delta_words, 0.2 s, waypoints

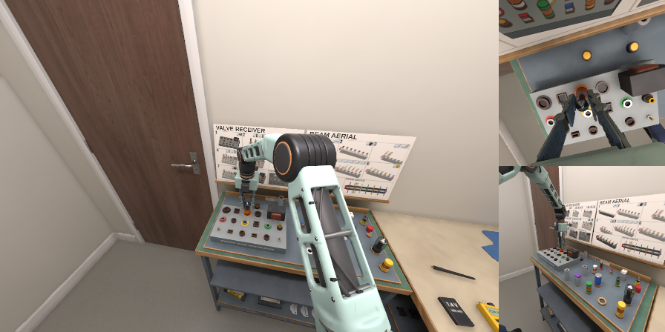R -10 602 573, 0 100 0, 98 0 -19, 27. Base. Camera 714, 0 55 84, 100 0 0

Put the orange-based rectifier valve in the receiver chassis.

R up 1 ccw 1 open 9 B500500500
